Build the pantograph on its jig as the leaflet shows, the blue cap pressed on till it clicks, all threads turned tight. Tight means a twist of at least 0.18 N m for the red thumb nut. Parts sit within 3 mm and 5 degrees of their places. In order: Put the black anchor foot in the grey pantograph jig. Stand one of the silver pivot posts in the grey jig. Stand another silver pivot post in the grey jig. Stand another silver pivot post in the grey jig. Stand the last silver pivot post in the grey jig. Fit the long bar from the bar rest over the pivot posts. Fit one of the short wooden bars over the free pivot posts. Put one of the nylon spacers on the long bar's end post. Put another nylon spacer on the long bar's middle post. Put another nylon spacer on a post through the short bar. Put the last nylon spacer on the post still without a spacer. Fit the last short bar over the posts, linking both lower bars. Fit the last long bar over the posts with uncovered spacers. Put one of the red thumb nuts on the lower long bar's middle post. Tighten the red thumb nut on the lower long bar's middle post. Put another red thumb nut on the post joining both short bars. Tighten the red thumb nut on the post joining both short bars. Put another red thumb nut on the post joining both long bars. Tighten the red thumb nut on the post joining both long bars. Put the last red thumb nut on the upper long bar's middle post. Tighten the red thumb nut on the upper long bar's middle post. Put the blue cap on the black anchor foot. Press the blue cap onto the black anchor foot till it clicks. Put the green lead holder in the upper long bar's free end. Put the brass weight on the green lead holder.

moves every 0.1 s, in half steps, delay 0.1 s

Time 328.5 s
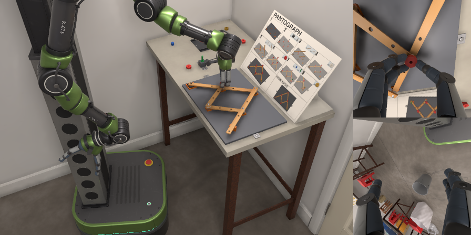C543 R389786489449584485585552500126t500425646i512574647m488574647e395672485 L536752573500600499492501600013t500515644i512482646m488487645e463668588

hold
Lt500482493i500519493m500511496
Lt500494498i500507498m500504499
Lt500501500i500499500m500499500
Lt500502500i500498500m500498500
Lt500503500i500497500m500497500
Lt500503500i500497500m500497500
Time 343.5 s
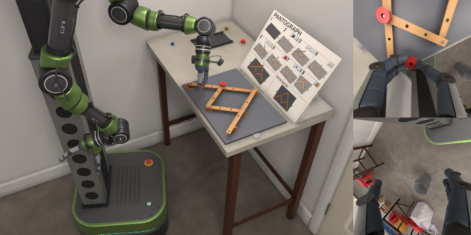C543 R389786489449584485585552500126t500425646i512574647m488574647e395672485 L513744557499600501494501400016t500517645i512484646m488482646e434679602

L518498417498400498500
L518498421500404498500
L517498429500414496500
L513502445498436496500
L507512470
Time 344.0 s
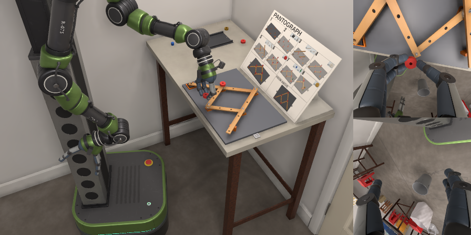C543 R389786489449584485585552500126t500425646i512574647m488574647e395672485 L517744541500600500558501419016t500517645i512484646m488482646e433678599

L502516490498486498500
hold
hold
hold
hold
L504504508m500508496
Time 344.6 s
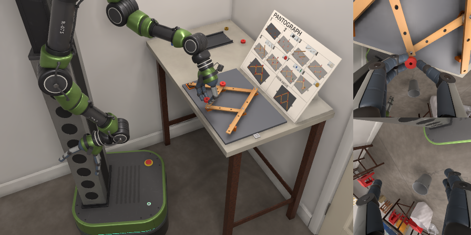C543 R389786489449584485585552500126t500425646i512574647m488574647e395672485 L517747539500600500563500423016t500517645i512484646m488482646e434678599

L511508512
L513512511502500500500
L508514508
L502514506
L500512504
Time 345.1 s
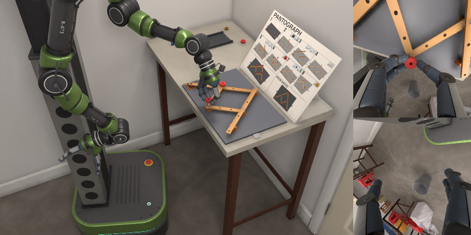C543 R389786489449584485585552500126t500425646i512574647m488574647e395672485 L519749541500600500563500423016t500517645i512484646m488482645e435678598

L498510502
L498506502
L498504500
hold
L500500500
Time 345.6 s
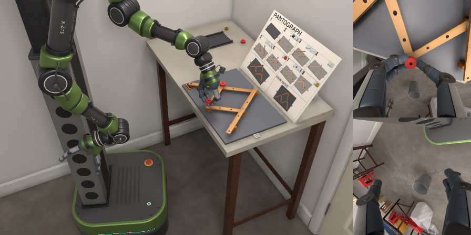C543 R389786489449584485585552500126t500425646i512574647m488574647e395672485 L519751541500600500563500423016t500517645i512484646m488482645e435678598

L500500502
L500504502
L498506502
L498506500
hold
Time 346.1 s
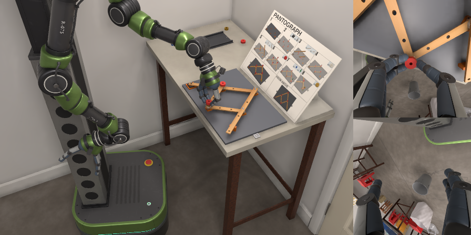C543 R389786489449584485585552500126t500425646i512574647m488574647e395672485 L519752541500600500563500423016t500517645i512484646m488482645e436678598

hold
hold
L498502500500540500500
L496502500500580502500
L496502500500612502500
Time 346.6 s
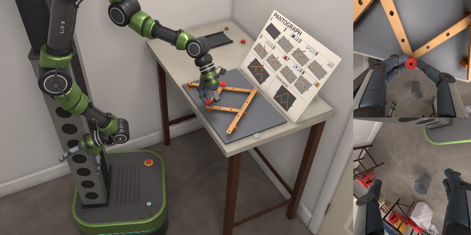C543 R389786489449585485585552500126t500425646i512574647m488574647e395672485 L519752541500600501553501415016t500517645i512484646m488483645e436678598

L496502500498622502500
L496500500498626500500
L496500502498628500500
L496500502500628502500
L496500502500628502500
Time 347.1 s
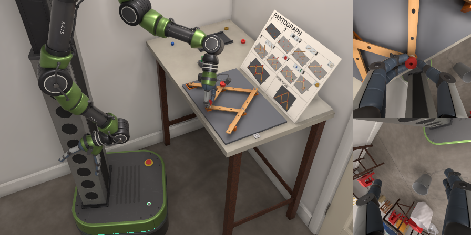C543 R389786489449585485585552500126t500425646i512574647m488574647e395672485 L519752541501600501455501411016t500517645i512484646m488483645e451674592

L496500502500628502500
L496500504500628502500
L496500504502628502500
L496500504502628502500
L498500504502626502500
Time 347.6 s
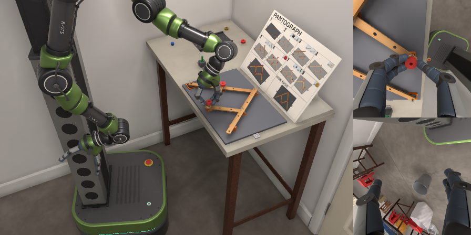C543 R389786489449584485585552500126t500425646i512574647m488574647e395672485 L518752541501600500402501479016t500517645i512484646m488483645e462668585

L498500504502626502500
L498500504502626502500
L498500504502628500500
L500500504502628500500
L500500504502628500500
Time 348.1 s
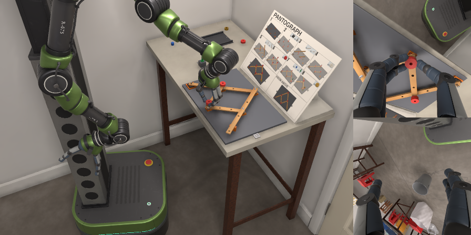C543 R389786489449584485585552500126t500425646i512574647m488574647e395672485 L518752542500600500428500569016t500517645i512484646m488483645e466662576

L500500504502626500500
L500500502500626500500
L500500502500628498500
L500500502500628498500
L502500502500628498500
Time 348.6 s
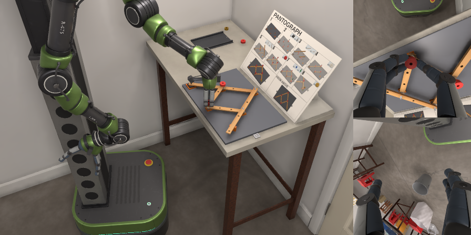C543 R389786489449584485585552500126t500425646i512574647m488574647e395672485 L519752542499600500527500596016t500517645i512484646m488483645e452670579

L502500500500626498500
L500500500500628498500
L500500500498628498500
L500500500498628498500
L500500498498626500500
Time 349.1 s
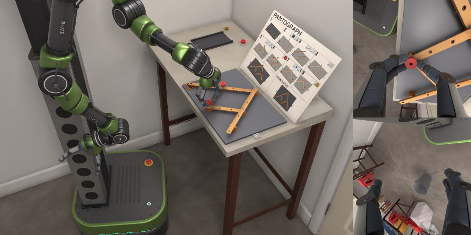C543 R389786489449584485585552500126t500425646i512574647m488574647e395672485 L519752542499600501592501540016t500517645i512484646m488483645e442676589

L500500498498620498500i500508498m500507499
L500500498498614498500
L500500498496592498500
L500500498496556498500
hold
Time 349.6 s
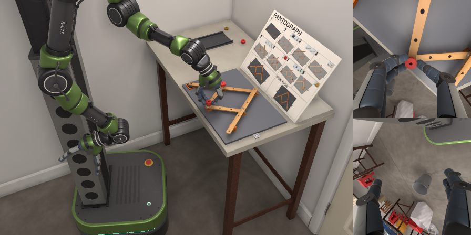C543 R389786489449585485585552500126t500425646i512574647m488574647e395672485 L520752542500600501591501458016t500517645i512484647m488482646e435678597

hold
hold
hold
Lt500495499i500505499m500504499
L498500502500496500500t500499500i500501500m500501500
L498496502500482500500t500501500i500499500m500499500
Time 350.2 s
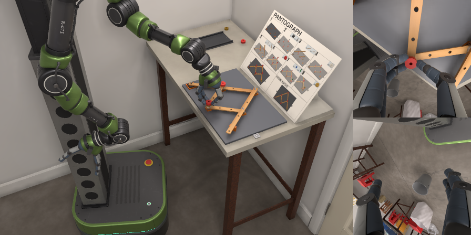C543 R389786489449585485585552500126t500425646i512574647m488574647e395672485 L520752541500600500588500453017t500517645i512484647m488482646e434678597

L498494502500464500500t500502500i500497500m500497500
L500496502500436500500t500504500i500496500m500496500
L500496502500410500500i500496500m500496500
L500498502500390500500m500498500
L500498500500380498500t500502500i500497500
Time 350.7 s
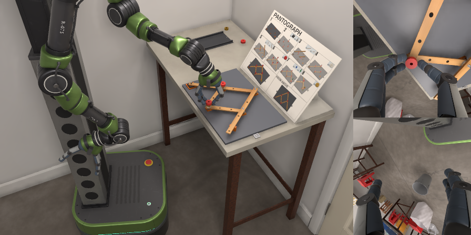C543 R389786489449584485585552500126t500425646i512574647m488574647e395672485 L519751542499600500600501494025t500521645i512480647m488478646e436678594

L500498502500374498500t500502500
L500498502500372498500t500502500
L498498502500372500500
L498498502502372500500
L496498502502372500500m500499500
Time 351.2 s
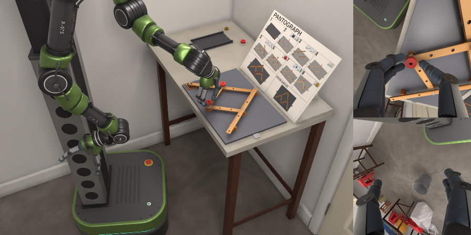C543 R389786489449584485585552500126t500425646i512574647m488574647e395672485 L519751542500600499561500579029t500524646i512477647m488478646e448673583

L496498500500372500500
L496498500500372500500
L496498502500372502500
L496498502500374502500
L498498502500374502500
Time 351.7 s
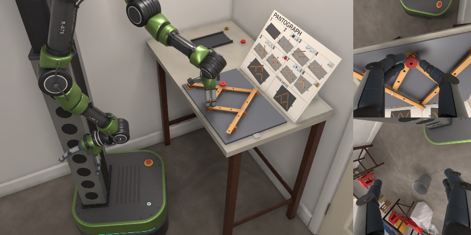C543 R389786489449584485585552500126t500425646i512574647m488574647e395672485 L519751542501600500467500594029t500524646i512477647m488477646e462665575

L498498500500372500500
L498498500500372500500
L496498500500372500500
L498498500498372500500
L498498500498372500500
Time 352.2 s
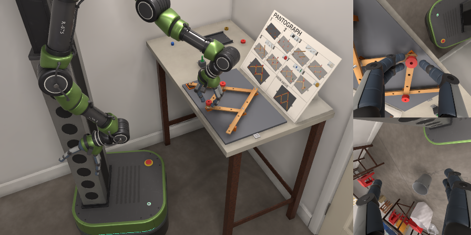C543 R389786489449584485585552500126t500425646i512574647m488574647e395672485 L518751541501600501403501525029t500524646i512477647m488477646e466664580

L498498500498372500500
L496498500498372500500
L498498500498372500500
L498498500498374500500
L500498500498374500500
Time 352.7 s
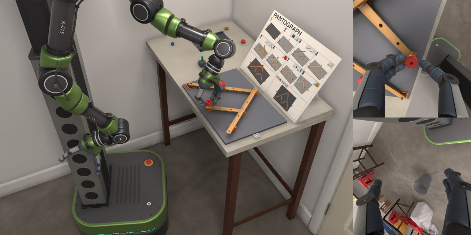C543 R389786489449584485585552500126t500425646i512574647m488574647e395672485 L519751541501600501426501432029t500524646i512477647m488477646e456672590

L498500500500374500500
L500500502500372500500
L500500502500372498500
L500498502500372498500t500498500i500503499m500501500
L500498500498378498500t500495500i500506499m500504500
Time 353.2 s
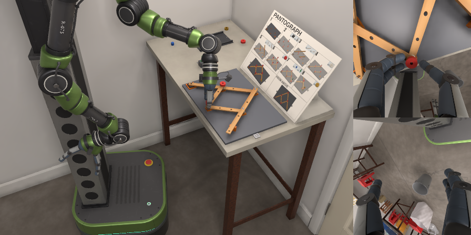C543 R389786489449584485585552500126t500425646i512574647m488574647e395672485 L519751541499600501506501400029t500524646i512477647m488477646e443676596

L500498500498386496500t500495500i500506500
L500498500498404496500t500495500i500505500m500504500
L500498498500440498500t500495500i500504500m500504500
Lt500495500i500505500m500504500
L498502500500492500500t500500499i500501500m500505500
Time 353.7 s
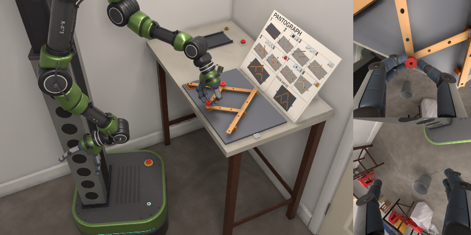C543 R389786489449584485585552500126t500425646i512574647m488574647e395672485 L519751541500600500576500435019t500518646i512483647m488481646e435678598

L498504502500510500500t500497499i500502499m500501500
L496504502500546500500t500493497i500505497m500504498
L498504500500580500500t500488496i500508497m500506498
L496502500500606500500i500509497m500507497
L498502498500620500500
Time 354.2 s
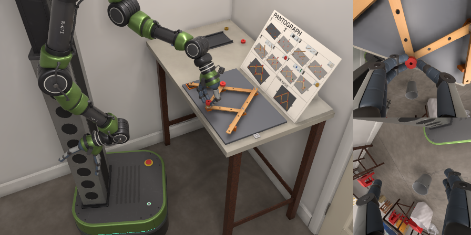C543 R389786489449585485585552500126t500425646i512574647m488574647e395672485 L519752541500600501561501421016t500517645i512484646m488483646e436678598

L496500498498628500500
L496500500498632502500
L496500502498632502500
L496500502500632502500
L496500502500632502500
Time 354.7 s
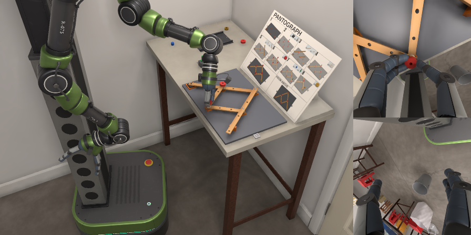C543 R389786489449584485585552500126t500425646i512574647m488574647e395672485 L519752541501600501460501408015t500516645i512484646m488483646e451674592

L496500502500632502500
L498500502500632502500
L498500502500632502500
L498500504502630502500
L496500504502630502500
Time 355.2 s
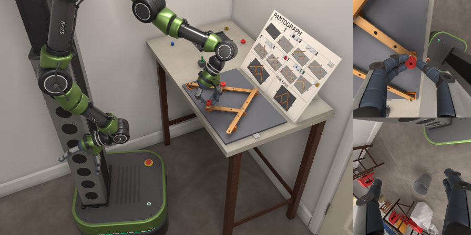C543 R389786489449584485585552500126t500425646i512574647m488574647e395672485 L518752541501600500401501486015t500516645i512484646m488483646e465665582

L498500504502630500500
L498500504500632500500
L500500504500632500500
L500500504502632500500
L500500504502632500500
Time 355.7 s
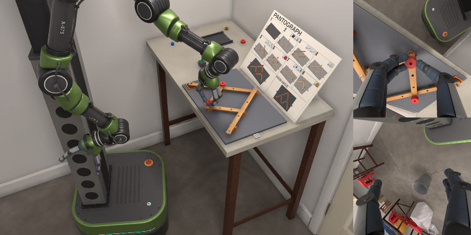C543 R389786489449584485585552500126t500425646i512574647m488574647e395672485 L519752542500600499428501569015t500516645i512484646m488483646e466663576

L500500502502632500500
L500500502500632500500
L500500502500632498500
L502500502500632498500
L502500500500632498500
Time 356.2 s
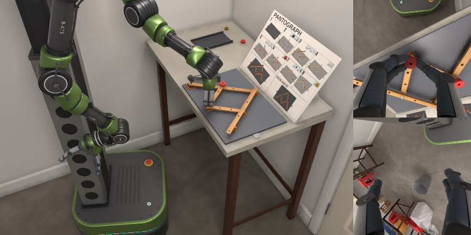C543 R389786489449584485585552500126t500425646i512574647m488574647e395672485 L519752542499600500521500598015t500516645i512484646m488483646e454670579

L502500500500632498500
L500500498498632498500
L500500498498632498500
L500498498498630500500
L500498498498624498500
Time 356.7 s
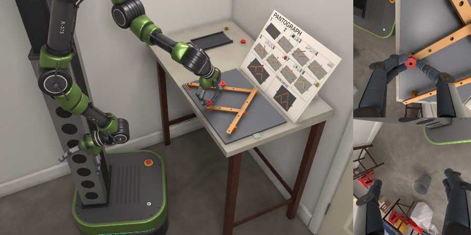C543 R389786489449584485585552500126t500425646i512574647m488574647e395672485 L519752542499600501597501524015t500516645i512484646m488483646e438677593

L500500498496614498500
L500500498496594498500
L500498498496558498500
hold
Lt500493498i500506498m500505499
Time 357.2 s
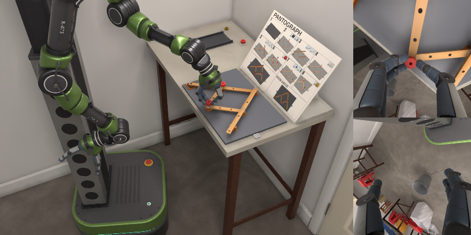C543 R389786489449584485585552500126t500425646i512574647m488574647e395672485 L520752541500600501589500455015t500516645i512484646m488483646e434678597

Lt500494498m500504499
hold
hold
Lt500496499i500504499m500503499
L498500502500498500500t500499500i500501500m500501500
L498498500500484500500t500501500i500499500m500499500
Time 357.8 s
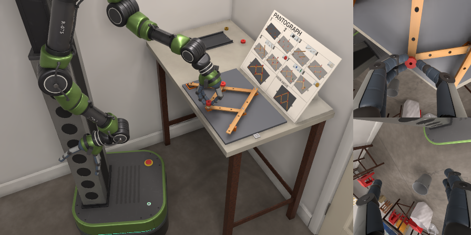C543 R389786489449584485585552500126t500425646i512574647m488574647e395672485 L520752541500600500589500454016t500516645i512484646m488483646e434678598

L498498500500464500500t500502500i500497500m500497500
L498498500500436500500t500503500i500496500m500496500
L498498502500410500500t500506500i500495500m500495500
L498498502500392500500t500506500i500495500
L500498502500380498500t500504500m500498500
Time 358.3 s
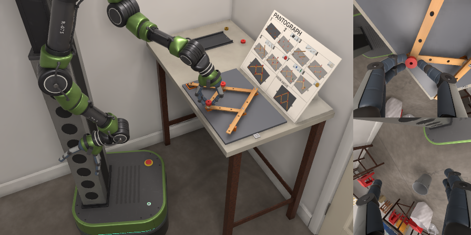C543 R389786489449584485585552500126t500425646i512574647m488574647e395672485 L519752542499600500599501486023t500520646i512480647m488479646e435678596

L500498502500374498500i500498500
L502498502500372498500
L500498500500372500500
L498498502502372500500
L496498502502372500500
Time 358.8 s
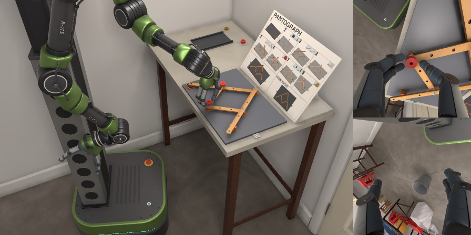C543 R389786489449584485585552500126t500425646i512574647m488574647e395672485 L519752542500600499561500579030t500524646i512477647m488477646e448673583

L496498502500372502500
L498498502500372502500
L498498502500372502500
L496498500500372500500
L496498500500372500500
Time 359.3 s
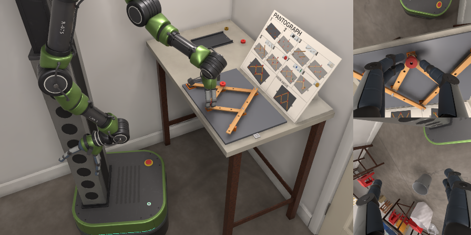C543 R389786489449584485585552500126t500425646i512574647m488574647e395672485 L519752542500600500467500594030t500524646i512477647m488477646e462665575

L498498502500372500500
L498498502500372502500
L498498502500374502500
L498498500500374500500
L496498500498372500500
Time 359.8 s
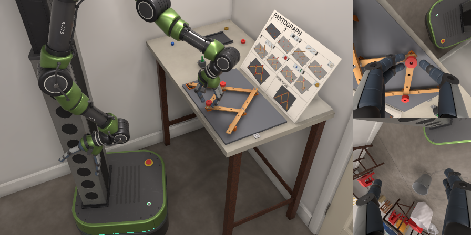C543 R389786489449584485585552500126t500425646i512574647m488574647e395672485 L519752541500600501403500525030t500524646i512477647m488477646e467663579

L496498500498372500500
L496498500498372500500
L498498500500372500500
L498500500500372500500
L500500500498372500500
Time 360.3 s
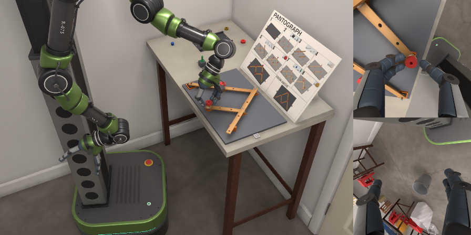C543 R389786489449584485585552500126t500425646i512574647m488574647e395672485 L519751541500600501426501432030t500524646i512477647m488477646e456671590

L500500500498372498500
L500498502498374498500
L498498502500374498500
L498498502500374498500t500498500i500502500m500501500
L498498500500378498500t500495500i500505500m500505500
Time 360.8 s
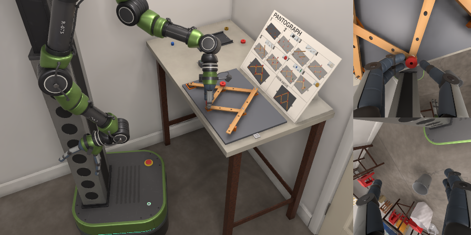C543 R389786489449584485585552500126t500425646i512574647m488574647e395672485 L519751541499600501516501401030t500524646i512477647m488477646e440677597

L500498500498384498500t500495500
L502498498498404496500t500495500i500505500
L502498498498440498500t500495500i500505500m500505500
L500500498t500494500i500505500m500505500
L498502500500492500500t500498500i500501500m500501500
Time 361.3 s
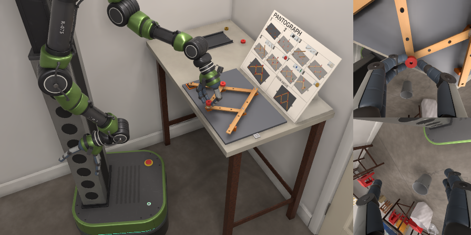C543 R389786489449585485585552500126t500425646i512574647m488574647e395672485 L519751541500600500576500434020t500519646i512482647m488481647e435678598

L498504502502510500500t500495498i500503499m500503499
L496506502502546500500t500491496i500506497m500506497
L496504500500580500500t500489495i500508497m500509497
L496502500500606500500i500508497m500508497
L496502500498620502500i500509497m500509497
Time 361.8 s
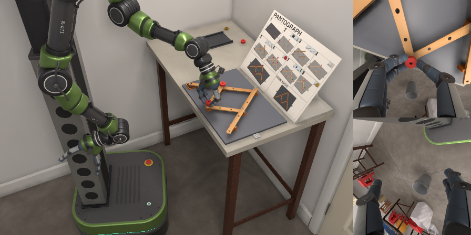C543 R389786489449585485585552500126t500425646i512574647m488574647e395672485 L519752541500600501555501417016t500516645i512484646m488483646e437678598

L498502500498630502500
L498502500498634502500
L496500500498634502500
L496500500498634502500
L496500502498632502500
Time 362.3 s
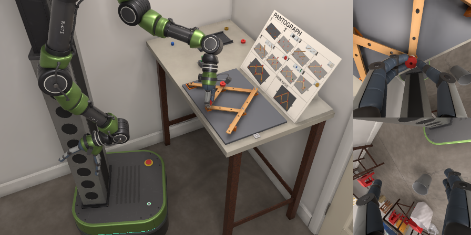C543 R389786489449585485585552500126t500425646i512574647m488574647e395672485 L519752541501600501470501404016t500517645i512484646m488483646e448675594

L496500502500632502500
L496500502500632502500
L496500502500634504500
L498500504500632504500
L498500504502632502500
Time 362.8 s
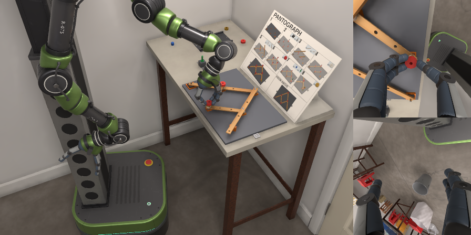C543 R389786489449584485585552500126t500425646i512574647m488574647e395672485 L519752541501600500403501475016t500517645i512484646m488483646e463667584

L498500504502632502500
L496500502502634502500
L498500502502634502500
L498500502502632500500
L500500504502632500500
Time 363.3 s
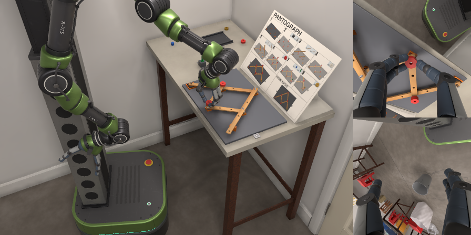C543 R389786489449584485585552500126t500425646i512574647m488574647e395672485 L519752542500600499428501569016t500517645i512484646m488483646e466662575

L500500504502632500500
L500500502502634500500
L500500502502634500500
L500500502500634498500
L500500502500632498500
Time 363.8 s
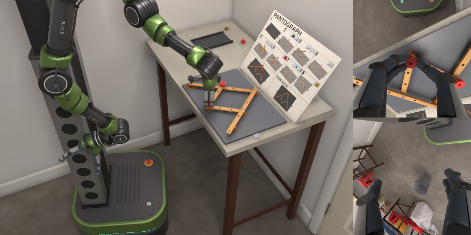C543 R389786489449584485585552500126t500425646i512574647m488574647e395672485 L519752542499600500520500598016t500517645i512484646m488483646e454669578

L498500500500632498500
L498500500500632498500
L498500500500634498500
L500500500500632498500
L500500500498626498500
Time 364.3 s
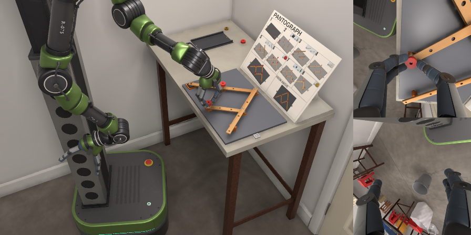C543 R389786489449584485585552500126t500425646i512574647m488574647e395672485 L519752542499600501597501525016t500517645i512484646m488483646e438677593

L500500500498616498500
L500500500498596498500
L500500500498560498500
hold
hold
